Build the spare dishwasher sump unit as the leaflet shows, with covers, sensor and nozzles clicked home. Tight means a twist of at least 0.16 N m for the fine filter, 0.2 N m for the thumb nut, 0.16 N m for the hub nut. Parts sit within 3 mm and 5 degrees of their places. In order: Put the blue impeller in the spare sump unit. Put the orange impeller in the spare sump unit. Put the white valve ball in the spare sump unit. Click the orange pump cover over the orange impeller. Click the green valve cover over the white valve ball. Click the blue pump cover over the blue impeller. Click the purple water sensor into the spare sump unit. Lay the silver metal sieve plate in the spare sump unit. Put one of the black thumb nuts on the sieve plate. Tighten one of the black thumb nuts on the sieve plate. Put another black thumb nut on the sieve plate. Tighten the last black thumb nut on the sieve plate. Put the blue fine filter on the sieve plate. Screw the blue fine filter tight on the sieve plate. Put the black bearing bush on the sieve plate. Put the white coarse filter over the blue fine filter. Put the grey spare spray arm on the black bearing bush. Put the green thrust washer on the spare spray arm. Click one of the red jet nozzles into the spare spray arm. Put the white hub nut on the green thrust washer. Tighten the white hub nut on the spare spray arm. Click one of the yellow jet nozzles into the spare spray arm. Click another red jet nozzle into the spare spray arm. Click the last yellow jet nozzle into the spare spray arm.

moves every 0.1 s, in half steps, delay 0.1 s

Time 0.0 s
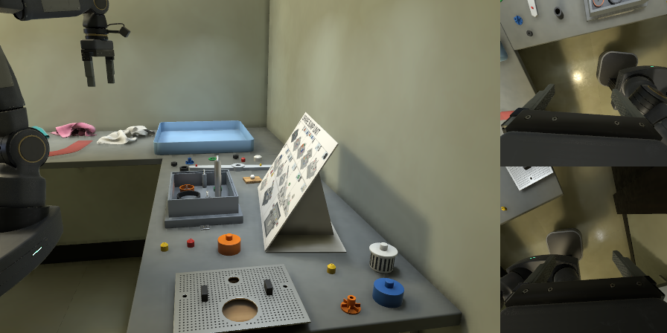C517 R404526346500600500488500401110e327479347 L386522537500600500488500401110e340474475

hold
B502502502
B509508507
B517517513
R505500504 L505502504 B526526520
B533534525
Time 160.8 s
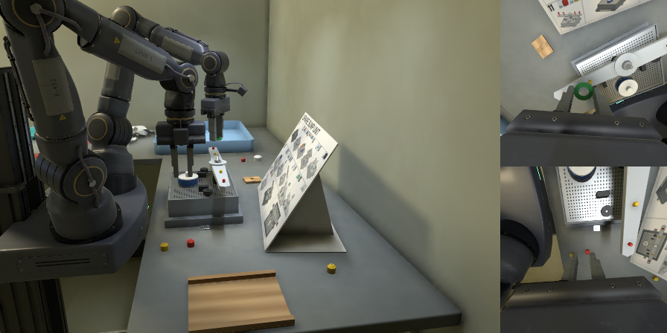C517 R460569458500600500599500517022e412477405 L475561524500600500459500409036e408477552

L512502389498518499500
L508528429500512500500
L502546471
L498544496498502499500
L496534502
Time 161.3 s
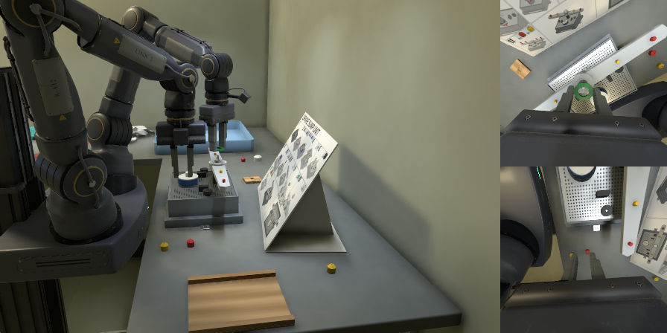C517 R460569457500600500599500517022e412477405 L478567504500600501450500414036e418479545

L499518502
hold
hold
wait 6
L498500503
hold
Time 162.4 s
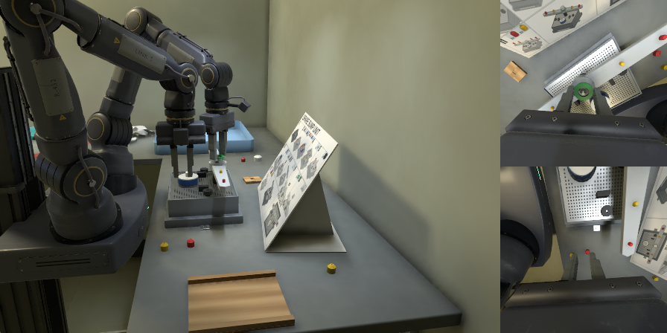C517 R460569457500600500599500517022e412477405 L478570505500600500449500414036e419479545

hold
hold
L497504501e497498493
L494508501500498500500
L494514501
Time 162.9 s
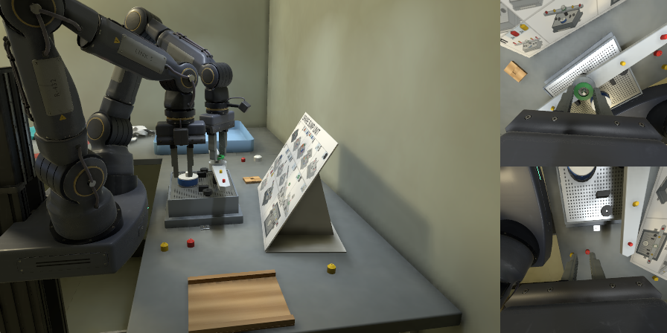C517 R460569457500600500599500517022e412477405 L478571505500600500449500414036e419479544

L497516501
L499510502
hold
hold
hold
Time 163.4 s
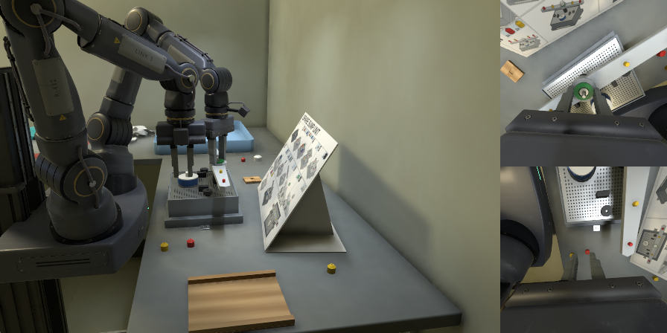C517 R460569457500600500599500517022e412477405 L477574505500600500450500413036e419479544

R501500491500524500516 L498498499500500500510
R505506482500552500500 L498498499500500500509
R507526474500576500500
R511546469500592500500
R513560465500600500500
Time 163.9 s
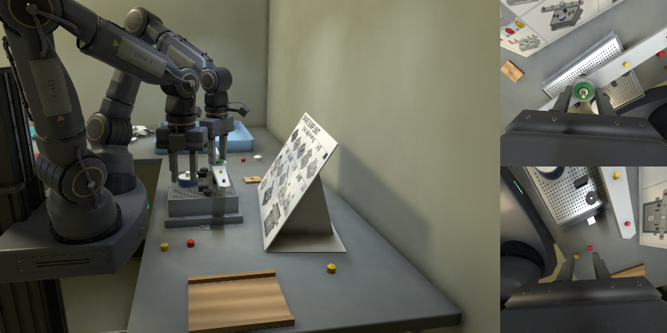C517 R462574452500600500594500467038e412477406 L477574505500600500450500413045e419479544

R511564464500600500500 L498494503
R510572466500598500500 L500468507500498500500
R508576469500592500500e544492550 L502442518500494500500
R505572477498568499500e548494555 L514444556500480500500
R502556489498538499500 L525466597500464500510
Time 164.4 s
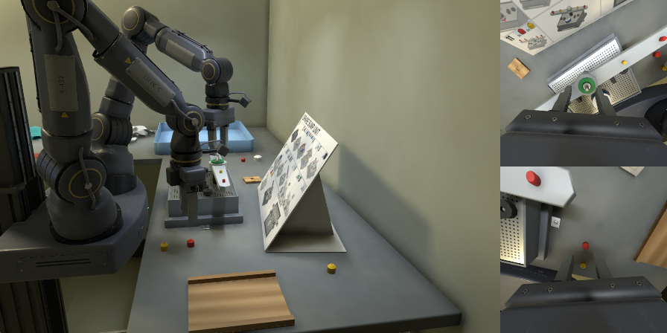C517 R465595444500600500537500407038e422476416 L480564513500600500459500409045e415478547

R500534496 L533498622500454500500
R500510500501504498500 L533522626500454500500
R500500500501500498500 L531532625500454500500
R497498501 L532534623500454500500
L534534624501454498500
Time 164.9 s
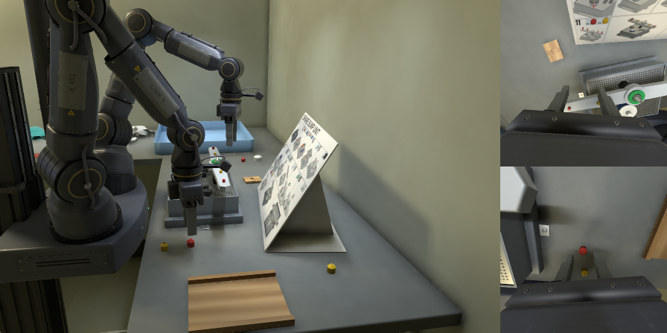C517 R466598443500600500534500406038e426476420 L488569543500600499496499400055e417480553

L535534623501454498500
L533534622500454500500
L533534622500456500500
L533534626503454499500
L532534623503454499500
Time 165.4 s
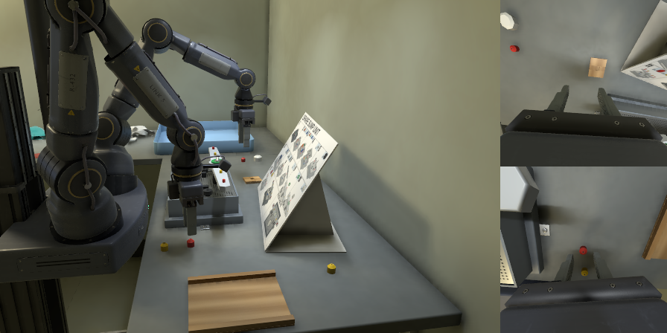C517 R466598444500600500534500406038e426476420 L498579576500600500538500407055e428487559

L533534619501456498500
L534534624501454498500
L533534622501456498500
L533534619501456498500
L532534616500456500500
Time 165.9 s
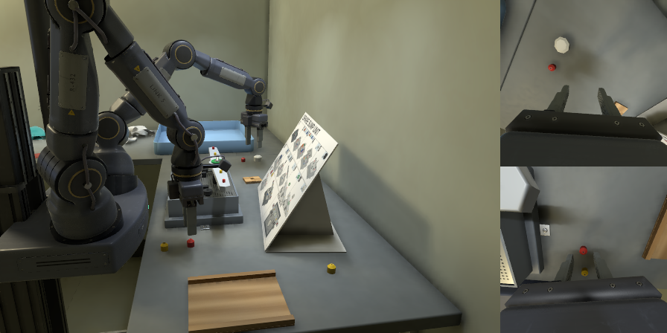C517 R466598444500600500534500406038e425476419 L507588608500600500572500430055e443504570

L531534610500458500500
L522534581501470498500
L513530549501482498500
L507516519501492498500
hold
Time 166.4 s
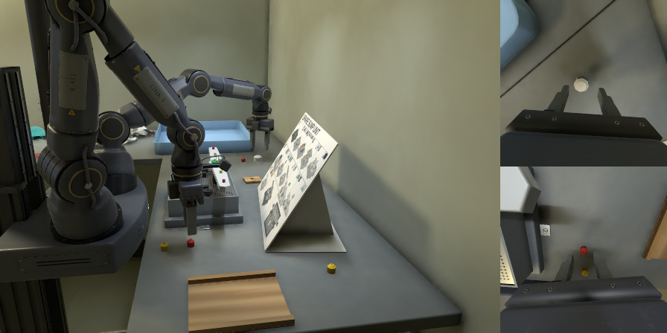C517 R466598444500600500534500406038e425476419 L512597627500600499586500450055e451525580

hold
L498496499
hold
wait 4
R499498497 L499496494
hold
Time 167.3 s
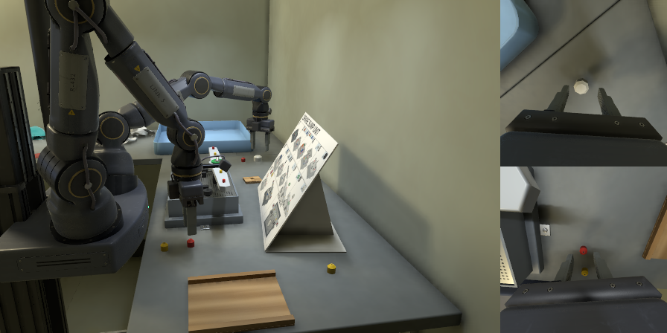C517 R466598444500600500534500406038e425476419 L512597627500600499586500449055e451524579

hold
hold
R498526499 L493516496502472501500
R499548497 L487532491502446501500
R499552497 L488540492500454500500
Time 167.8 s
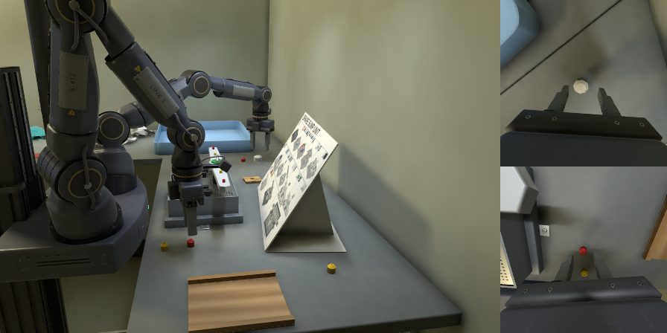C517 R466603443500600500534500406038e431477424 L511600626499600500594501467055e451523578

R498538499500500500462 L492534497501476498500
R496520500 L494530498500490500500
L497522498500496500460
L498512499500500500460
L499502497501500498460
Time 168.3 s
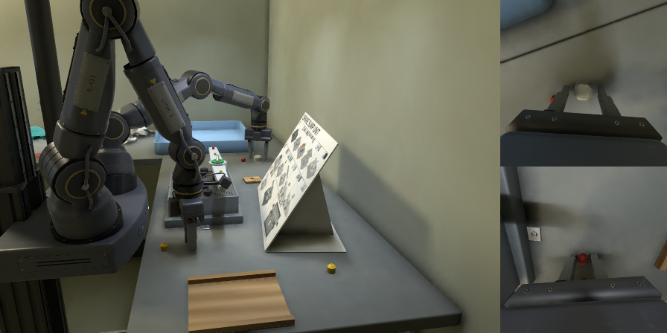C517 R466608443500600500534500406017e436478427 L510608626500600500598500478055e452525579

L499498497
L498498499500500500460
L498498499500500500462
hold
hold
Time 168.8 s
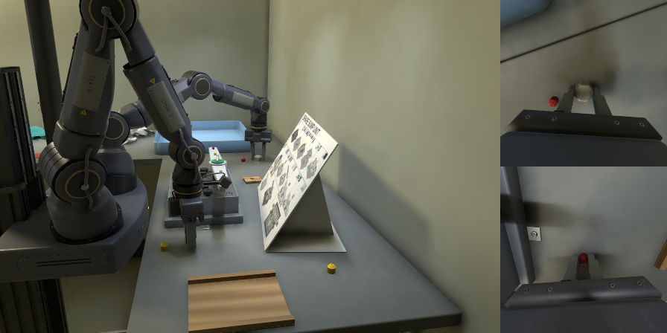C517 R466608443500600500534500406017e436478427 L510608626500600500598500478034e452524579

hold
L497464493
L493430481500496500500
L484416444500482500500
R499500497 L474426404500470500500
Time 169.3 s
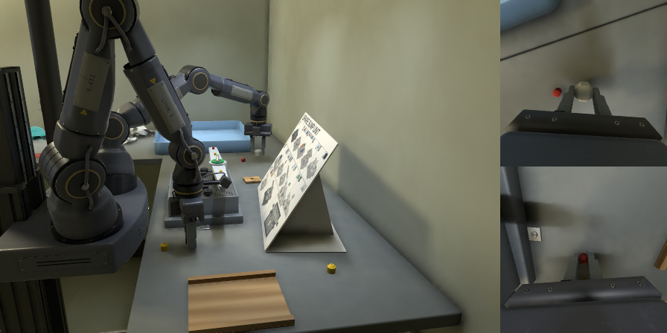C517 R466608444500600500534500406017e436478427 L509597621500600500599500484033e449515575

R499500497 L467438378500464500500
L464452372499460502500
L463458369499458502500
L462462371499460502500
L463462369500460500500
